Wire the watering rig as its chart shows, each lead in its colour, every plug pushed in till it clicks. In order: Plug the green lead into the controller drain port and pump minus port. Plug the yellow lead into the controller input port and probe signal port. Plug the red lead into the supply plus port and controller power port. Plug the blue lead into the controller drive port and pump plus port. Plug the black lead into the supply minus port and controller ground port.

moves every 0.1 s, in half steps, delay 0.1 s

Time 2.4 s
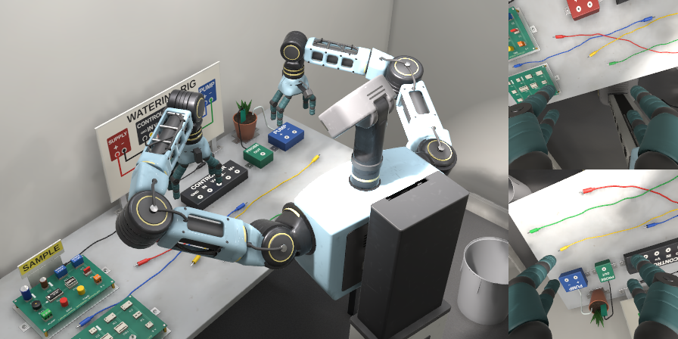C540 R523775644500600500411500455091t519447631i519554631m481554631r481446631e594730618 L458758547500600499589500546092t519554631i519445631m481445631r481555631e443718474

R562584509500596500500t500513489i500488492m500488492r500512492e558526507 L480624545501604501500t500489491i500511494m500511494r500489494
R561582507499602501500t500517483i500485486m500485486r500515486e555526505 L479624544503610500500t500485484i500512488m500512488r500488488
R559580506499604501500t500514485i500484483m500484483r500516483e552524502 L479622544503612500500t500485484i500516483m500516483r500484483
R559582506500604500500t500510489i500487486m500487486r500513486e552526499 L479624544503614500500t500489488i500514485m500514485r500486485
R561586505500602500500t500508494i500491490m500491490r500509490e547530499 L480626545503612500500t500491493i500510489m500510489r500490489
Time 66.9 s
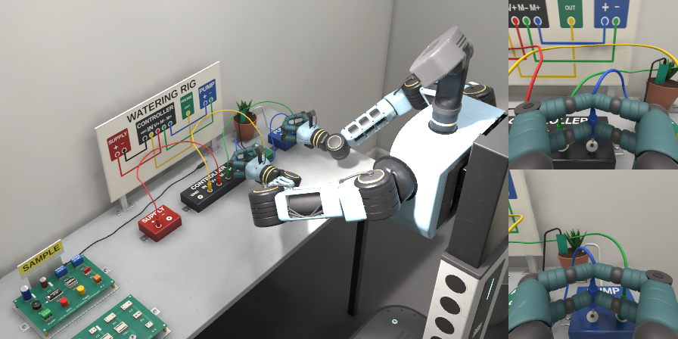C540 R517814689426503568568500574000t519496608i519506608m481508607r481491607e621773670 L476814645426503567567500574000t519504608i519494609m481491607r481509608e504774543

R502512499 L502512499e503502510
R502514499e490504494 L502514499
R502518499e490504494 L502516499
R502520499 L502520499
R502526499 L502524499
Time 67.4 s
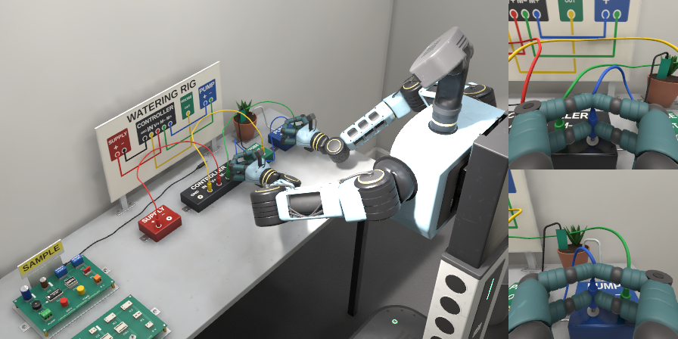C540 R517817689426502568568500574000t519496608i519506608m481508607r481491607e619774669 L476817645426502567567500574000t519504608i519494609m481491608r481509608e505774544

R502526499 L500524500
R502530499 L501528502
Lr500477473
hold
R501514502 L501514502
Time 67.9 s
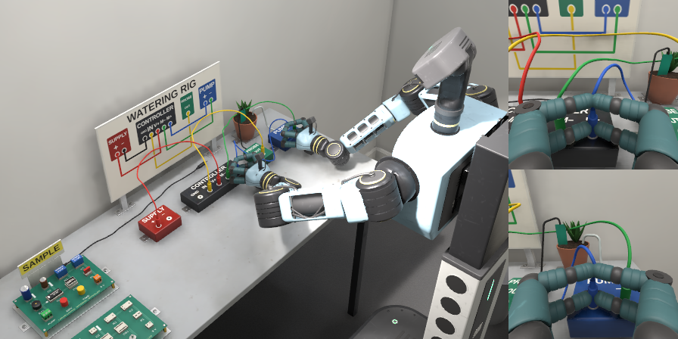C540 R517819689426502568568500574000t519496608i519506608m481508607r481491607e618776668 L476819645426502567567500574000t519504608i519494609m481491608r481508608e506776546

R501508502 L501508502
R501504502 L500504500m500523473
R501502502 L500502500
hold
hold
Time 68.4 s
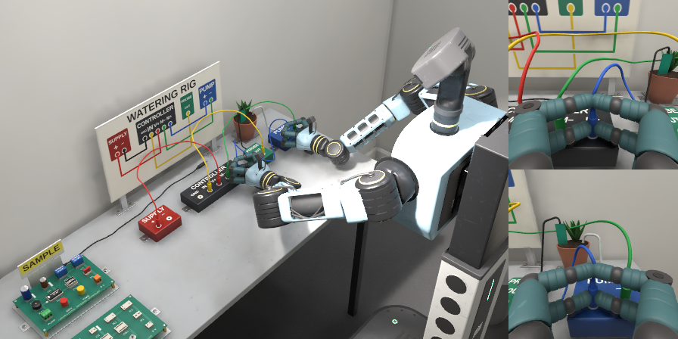C540 R517819689426503568568500574000t519496608i519506608m481508607r481491607e619776668 L476819645426503567567500574000t519504608i519494609m481491608r481508608e505776545

hold
R500500500500500500500 L500500500500500500500
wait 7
Rt500516482i500477472m500478474r500523474 Lm500522474
Rt500510488i500483482m500484483r500517483 Lt500490489i500517481m500517483r500483483
R502502499t500497497i500499496m500497496r500504496 L500502500t500503497i500502494m500504495r500497495
Rt500489501i500510501m500507501r500494501 Lt500512501i500490500m500493501r500507501
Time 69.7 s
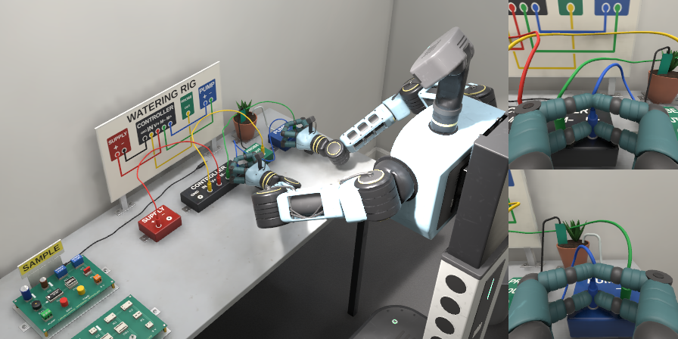C540 R517819689426503568568500574000t519495608i519506608m481509607r481491607e619775668 L476819645426503567567500574000t519504608i519494609m481491608r481509608e505776544

Rt500488502i500513502m500509502r500492502 Lt500512502i500488501m500492502r500509502
Rm500509503r500491503 Lt500509502i500489502m500491502r500509502
R500498500i500505501m500505501r500495501 Li500495501m500495501r500505501
Rt500499500m500501500r500499500 Lt500501500m500499501r500501501
Lt500499500m500501500r500499500
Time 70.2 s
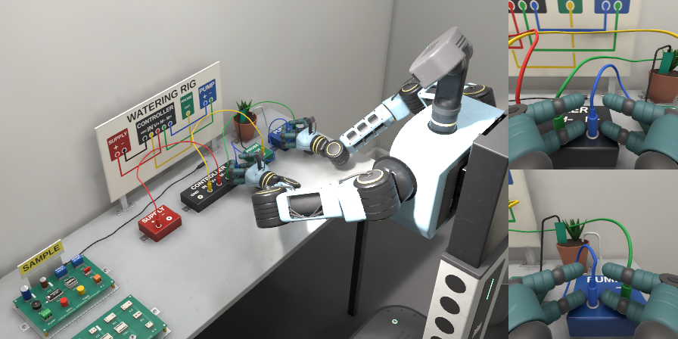C540 R517820689426503568568500574018t519483609i519517609m481517609r481482609e619776668 L476820645426503567567500574019t519517609i519483609m481482609r481518609e505776545

Lt500499500
L502500499
hold
R506496494t500499500i500501500m500501500r500499500 L506496494t500502500i500499500m500499500r500502500
R521486481 L521486481
R539474468499492498500 L537474464499508498500
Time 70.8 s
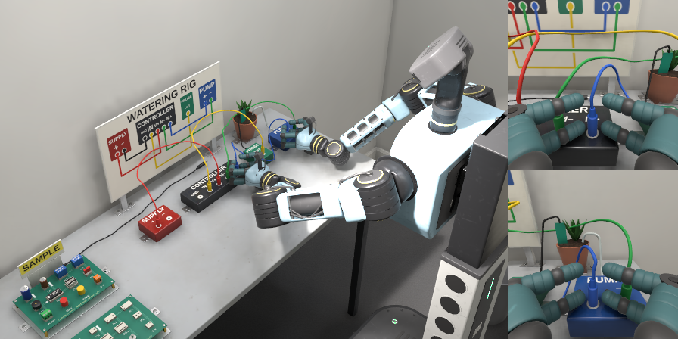C540 R517819689426503568568500574019t519482609i519517609m481517609r481483609e619776668 L476820645426503567567500574019t519517609i519483609m481483609r481517609e505776544

R556454457495472491500i500501500m500501500 L546456452491532493500m500499500
R569440456490448483500e620418557 L546444445483558487500e450416381
R583440467486428473500 L537444436474578483500e455396354
R593452480485418467500 L528454430467586484500e475396345
R600468492485414460500 L520466423462590487500
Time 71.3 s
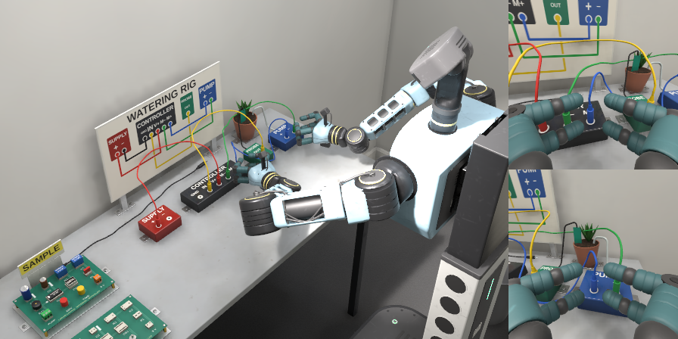C540 R527811681413513548548499588021t519482609i519519609m481519609r481482609e637764677 L484812636447513584584501554021t519519609i519482609m481482609r481519609e498765526

R607480499489416453500 L513476420455590492500
R616492508494422443500 L503490412446586499500
R627496513501430434500 L494496404440582508500
R638496513506444424500e574464475 L493498395434574518500
R651498515512462414500e563474472 L496494388431568525500
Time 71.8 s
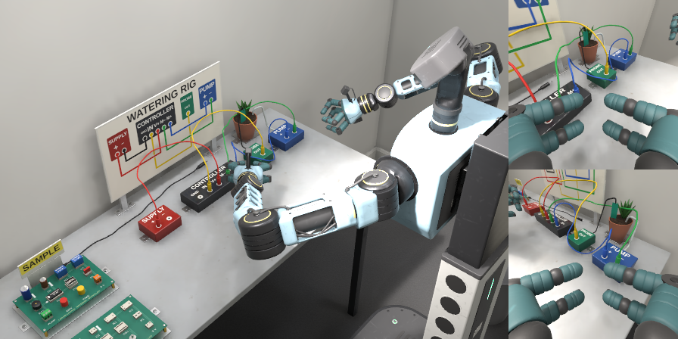C540 R549807680411546493492499600021t519482609i519519609m481519609r481482609e667750675 L488808620504544590600505493021t519519609i519482609m481481609r481519609e500756501

R664502517518482408500e554484473 L498496380426556537500
R668502521521496406500 L501496372424546548500e507466480
R668502521522502408500 L501500365427540557500e510474471
R666500520523502414500 L498500359431538564500e518482459
R660500519522496424500 L499500357441542565500e527488447
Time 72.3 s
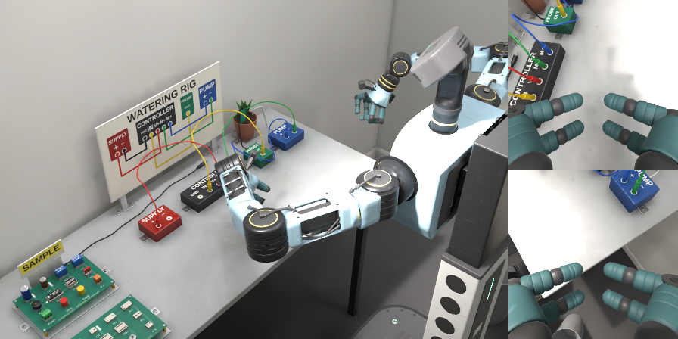C540 R583808682456589488475500597021t519482609i519519609m481519609r481482609e680747669 L489808595516585551585514449021t519519609i519482609m481481609r481519609e502749494

R651500515518490436500 L501500357450544560500e538494435
R629502509514490452500 L502500373465538546500
R600500508508492467500 L502500398476528530500
R561500505 L500500437
R530500503 L500502469
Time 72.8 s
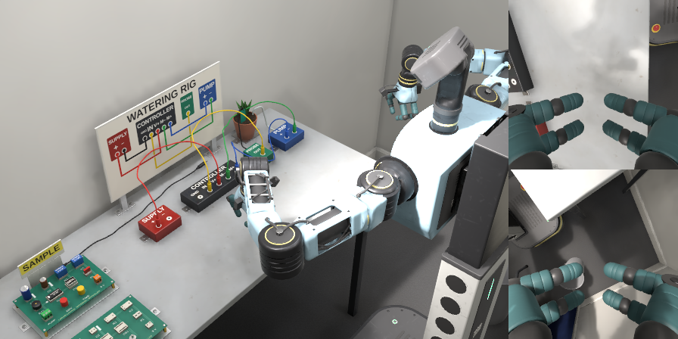C540 R613809686496600500470499595021t519482609i519519609m481519609r481482609e688750663 L488809567489597521559524423021t519519609i519482609m481481609r481519609e510748480

hold
hold
hold
hold
hold
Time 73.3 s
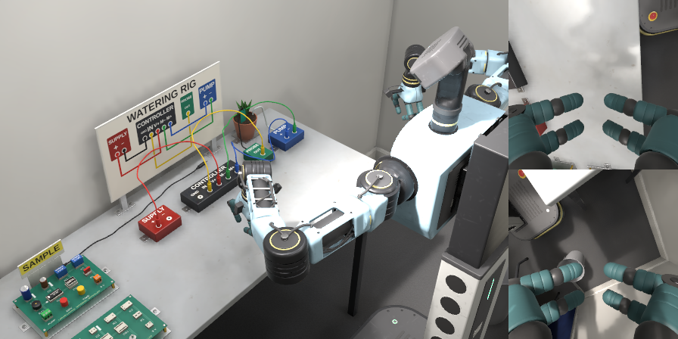C540 R616809686500600500469500595021t519482609i519519609m481519609r481482609e689750662 L488809563487597518557522421021t519519609i519482609m481481609r481519609e512748478

B500501500
B503506500
B507516500
B512527499
B517537499
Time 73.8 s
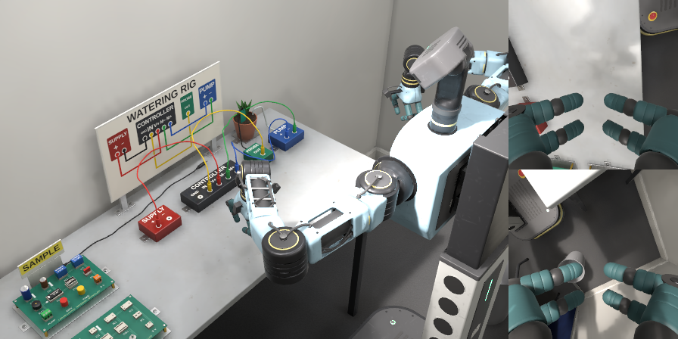C540 R614809685499600500470500595021t519482609i519519609m481519609r481482609e686750661 L486808562487597518557522421021t519519609i519482609m481481609r481519609e509748477

B521545499
B523552499
B525556499
L501498497 B527558499
B527558499
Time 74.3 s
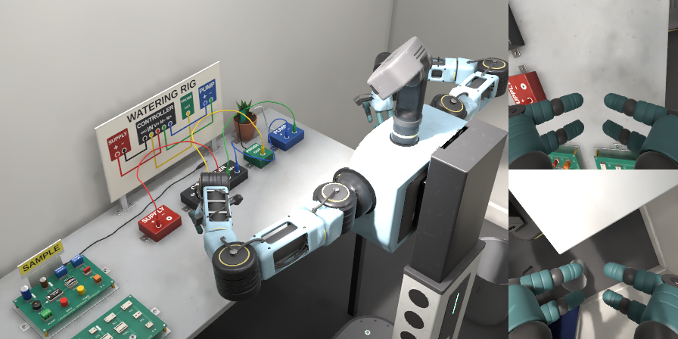C540 R588809674500600500470500595021t519482609i519519609m481519609r481482609e661750649 L460809551487597518556522420021t519519609i519482609m481481609r481519609e483748466

B525557499
B524553500
B521547500
B518539499
R505502501 B514531499
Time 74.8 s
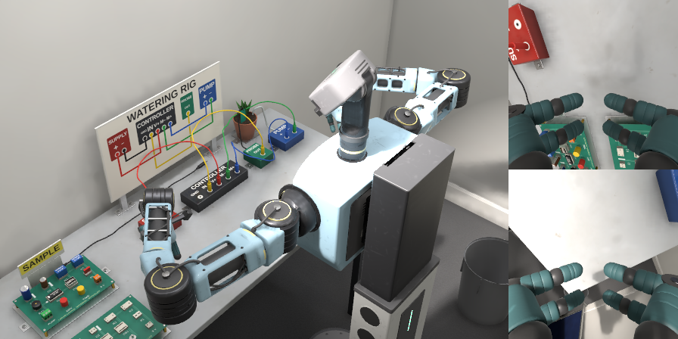C540 R558809661500600500470500595021t519482609i519519609m481519609r481482609e631750636 L429809538488597519556522420021t519519609i519482609m481481609r481519609e453748454

B510521500
B504510500
hold
hold
hold
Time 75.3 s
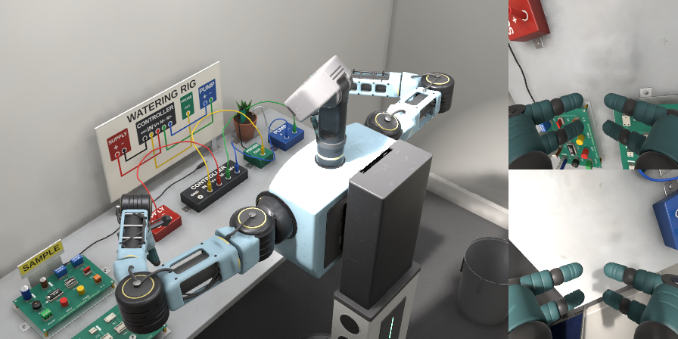C540 R549809656500600500470500595021t519482609i519519609m481519609r481482609e621750632 L419809534488597519556522420021t519519609i519482609m481481609r481519609e443748450

hold
hold
hold
hold
hold
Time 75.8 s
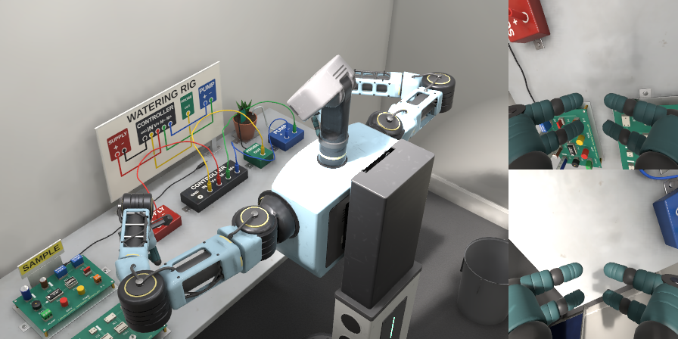C540 R549809657500600500470500595021t519482609i519519609m481519609r481482609e621750632 L420809534487597518556522420021t519519609i519482609m481481609r481519609e443748450

hold
hold
L485500514
L465500531
L438502556
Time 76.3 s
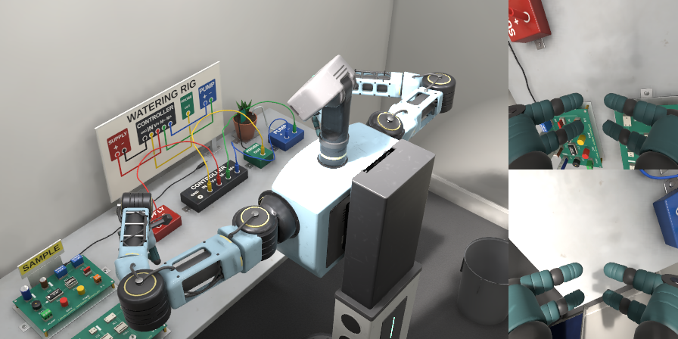C540 R549809657500600500470500595021t519482609i519519609m481519609r481482609e621750632 L419809535487597518556522420021t519519609i519482609m481481609r481519609e442748450

L417502576
L401504591
L392506600
L389516602e455504626
L391528601e464506634
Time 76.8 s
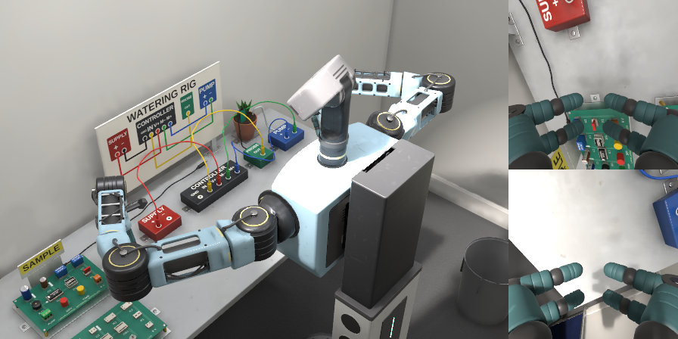C540 R549809657500600500470500595021t519482609i519519609m481519609r481482609e621750632 L399810553489598518556521420021t519519609i519482609m481481609r481519609e432748468

L401550591
L416568577
L438574556
L459566537
L478542518
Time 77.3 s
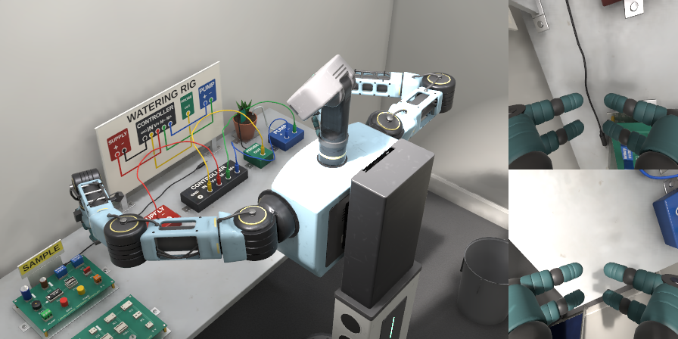C540 R549809657500600500470500595021t519482609i519519609m481519609r481482609e622750632 L381822570489598518556521420021t519519609i519482609m481481609r481519609e427752494

hold
hold
hold
hold
L498506504501492502500
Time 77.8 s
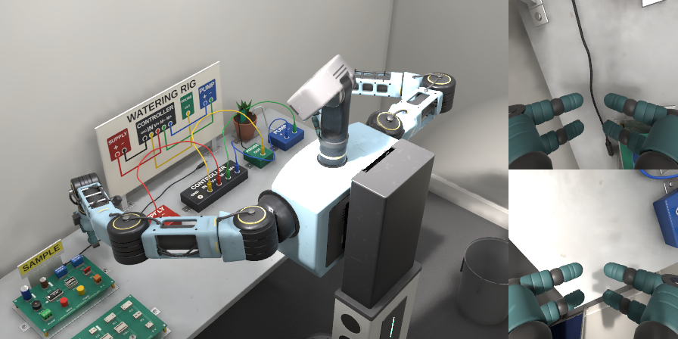C540 R549809657500600500470500595021t519482609i519519609m481519609r481482609e622750632 L379826572488597519556522420021t519519609i519482609m481481609r481519609e427755499

L494512509501484502500
L491520512501478502500
L490526515500478500500
L494538509
L498548504500492500500
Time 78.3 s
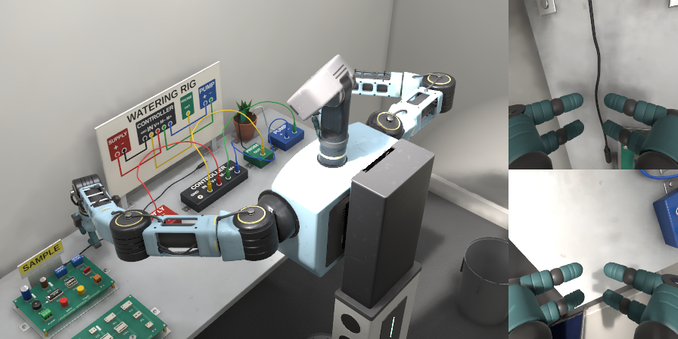C540 R549809657500600500470500595021t519482609i519519609m481519609r481482609e622750632 L377831574485597517566522428021t519519609i519482609m481481609r481519609e428758504

L500548500
L502540499t500495500i500505500m500505500r500495500
L502522499
Lt500495500i500505500m500505500r500495500
L501504497t500495500i500505500m500505500r500495500
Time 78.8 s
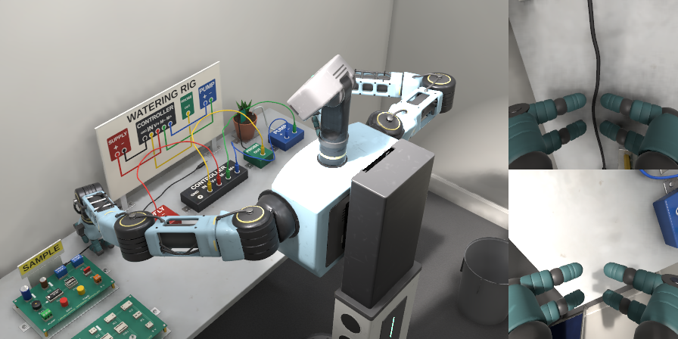C540 R549809657500600500470500595021t519482609i519519609m481519609r481482609e622750632 L377838574485597517567522429013t519514609i519486609m481485609r481515609e429761506

Lt500495500i500505500m500505500r500496500
Lt500495501i500505500m500505500r500496501
Lt500496501i500505500m500505500r500496501
Lt500496501i500505500m500505500r500496501
Lt500495500i500505500m500505500r500496501
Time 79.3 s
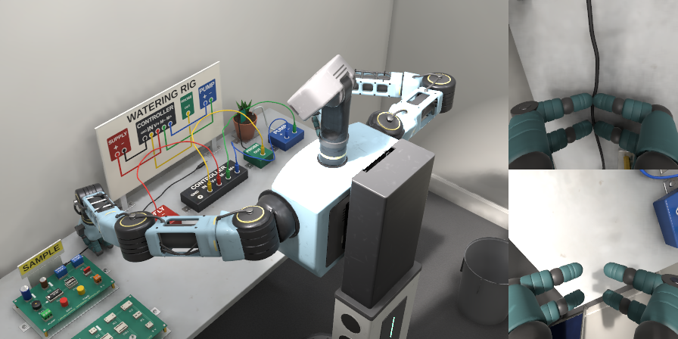C540 R549809657500600500470500595021t519482609i519519609m481519609r481482609e622750632 L377838574485597517567523429000t519507609i519492609m481492609r481508609e429762506

Lt500495500i500505500m500505500r500495501
Lt500495500i500506499m500506500r500495500
Lt500495499i500507498m500506499r500494499
Lt500496497i500506496m500505496r500495497
Lt500492493i500512490m500511490r500489491
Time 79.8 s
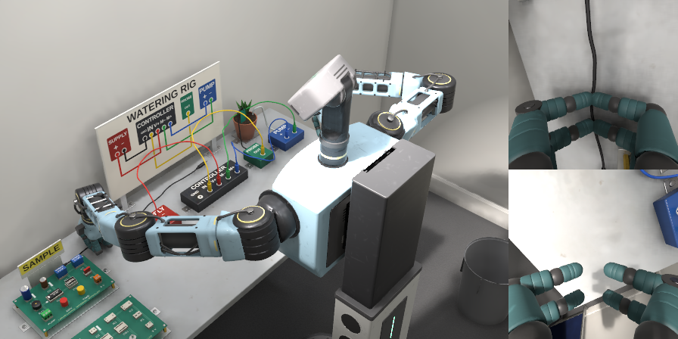C540 R549809657500600500470500595021t519482609i519519609m481519609r481482609e622750632 L377838574485597517567523429000t519504612i519493612m481494612r481506611e429761506

Lt500489489i500517484m500516484r500484485
Lt500488488i500518482m500517483r500483484
Lt500488489i500518483m500517484
hold
hold
L499474498
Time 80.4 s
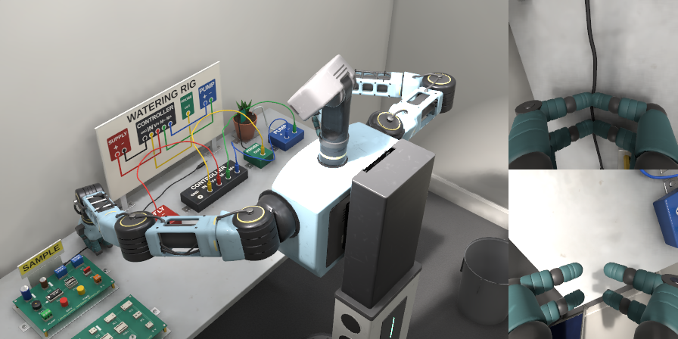C540 R549809657500600500470500595021t519482609i519519609m481519609r481482609e622750632 L377838574485597517567523429000t519504610i519494611m481495611r481505610e429761506

L500444500500498500500e491468494
L500400500497492499500
L504368500495486496500
L502346499493478492500
L503338501491472489500
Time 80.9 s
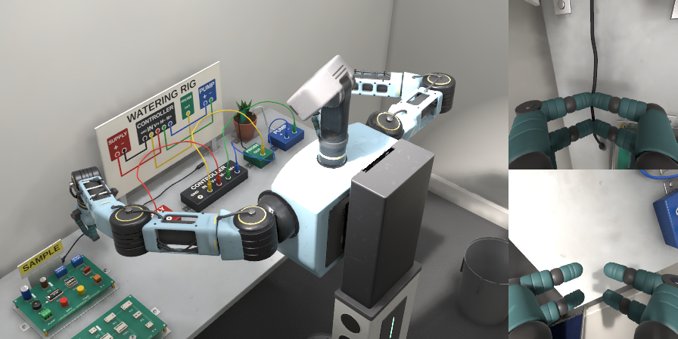C540 R549809657500600500470500595021t519482609i519519609m481519609r481482609e622750632 L377821575485598514570521432000t519504610i519494611m481495611r481505610e428754504

L502334503491466489500
L502334503494464490500e512428539
L504332502506464499500
L505332501520464509500
L506334499530468519500
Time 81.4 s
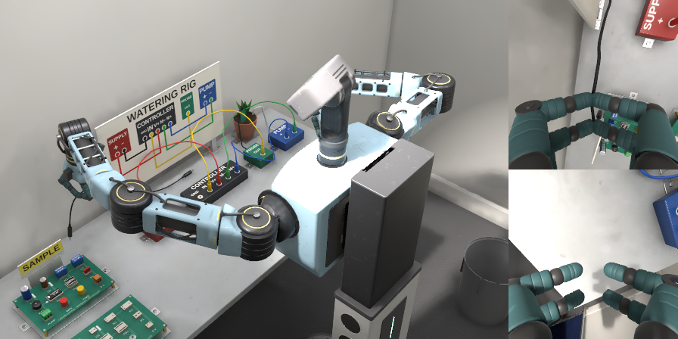C540 R549809657500600500470500595021t519482609i519519609m481519609r481482609e622750632 L377787576487599510586516451000t519504610i519494611m481495611r481505610e429740508

L505336497535472523500
L507336496537480527500e506450440
L512338493539486530500e508454437
L533350478536492532500
L557366459532496530500
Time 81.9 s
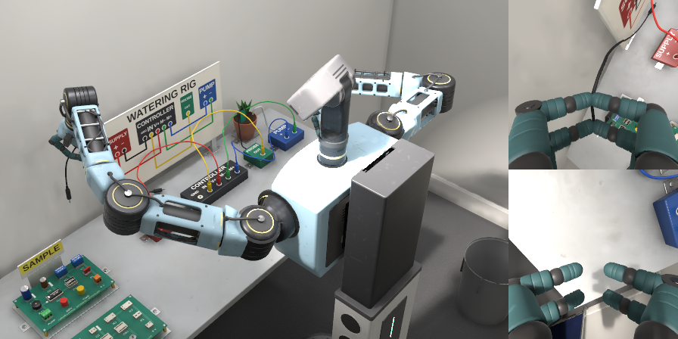C540 R549809657500600500470500595021t519482609i519519609m481519609r481482609e622750632 L378752576466589531587542473000t519504610i519494611m481495611r481505610e429729495

L588406433522500522500
L609444413513500513500
L622476400506500506500
L627494397e529522398
L627500397
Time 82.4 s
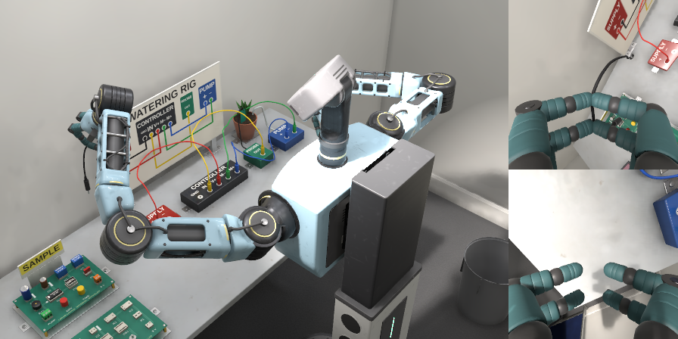C540 R549809657500600500470500595021t519482609i519519609m481519609r481482609e621750632 L401735558453578542580558482000t519504610i519494611m481495611r481505610e434730469

L622504400
L605504415
L582504431
L551504457
hold
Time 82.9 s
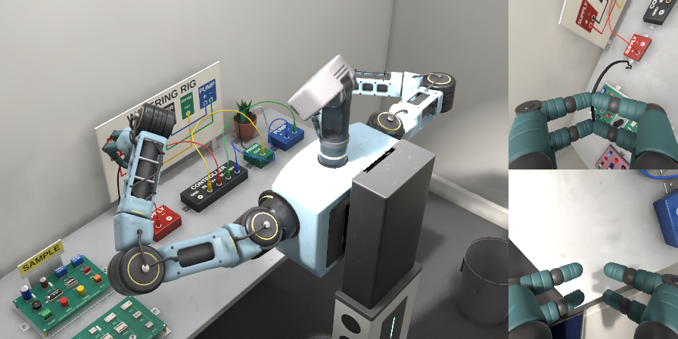C540 R549809657500600500470500595021t519482609i519519609m481519609r481482609e621750632 L420736543453578542580558482000t519504610i519494611m481495611r481505610e439734457

hold
hold
hold
hold
B498498500
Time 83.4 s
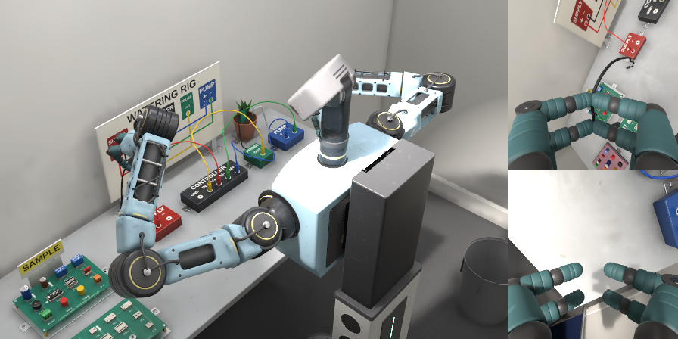C540 R549809657500600500470500595021t519482609i519519609m481519609r481482609e621750632 L422736541454579541580557481000t519504610i519494611m481495611r481505610e440735455

B493492500
B483482500
B474471501
B467463501
B462458500
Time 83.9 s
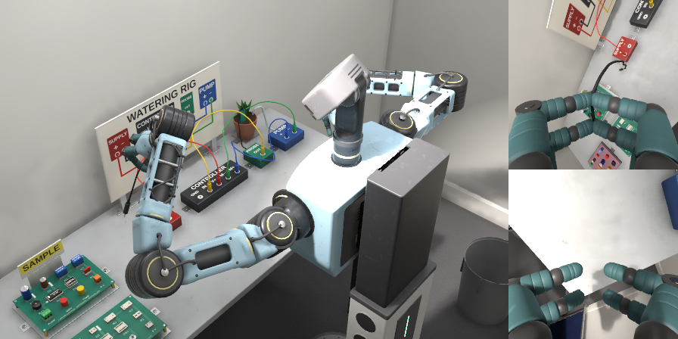C540 R561809658500600500470500595021t519482609i519519609m481519609r481482609e631750632 L434736542455579541581556481000t519504610i519494611m481495611r481505610e450735456

B460457500
B461458501
B465462501
B471468501
B479477500
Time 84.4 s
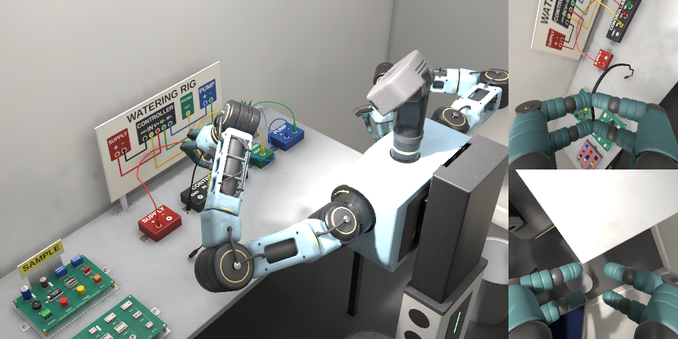C540 R592809661500600500470500595021t519482609i519519609m481519609r481482609e661750636 L465736545454579541580557481000t519504610i519494611m481495611r481505610e481735458

B489488500
hold
hold
hold
hold
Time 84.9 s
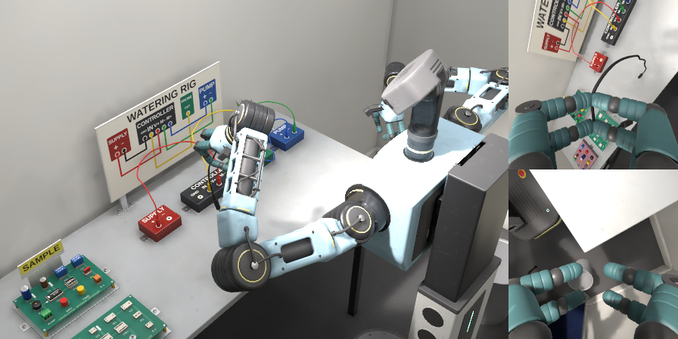C540 R597809661500600500470500595021t519482609i519519609m481519609r481482609e670750637 L470736545454579541581556481000t519504610i519494611m481495611r481505610e489735459

hold
hold
hold
hold
hold
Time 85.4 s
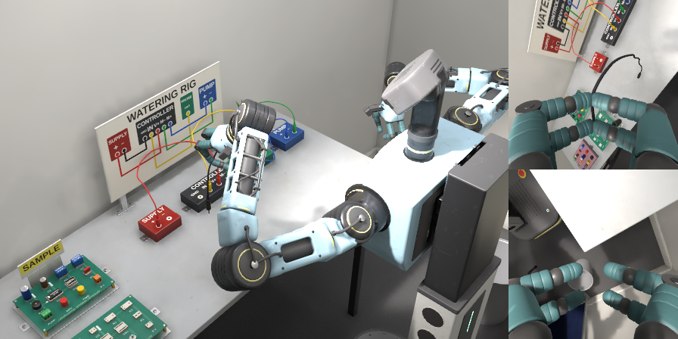C540 R597809661500600500470500595021t519482609i519519609m481519609r481482609e670750636 L471736545454579541580556481000t519504610i519494611m481495611r481505610e489735459

hold
hold
L520498518
L541496541
L567496569501502502500
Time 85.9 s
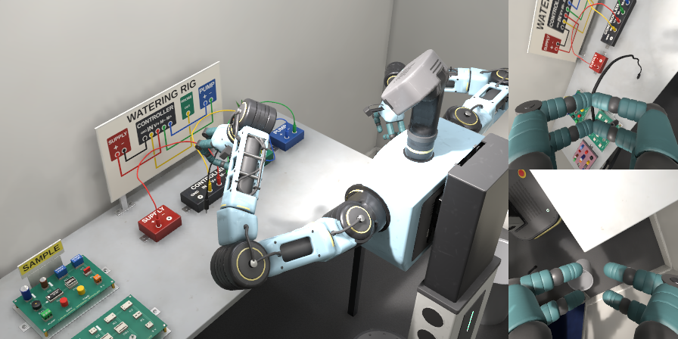C540 R597809661500600500470500595021t519482609i519519609m481519609r481482609e670750636 L472736547454579541580556481000t519504610i519494611m481495611r481505610e489735460

L589494591
L602494604500504504500e476426608
L608492610500504504500e487420622
L611492611499506505500e500418633
L611492611498508504500e513424639
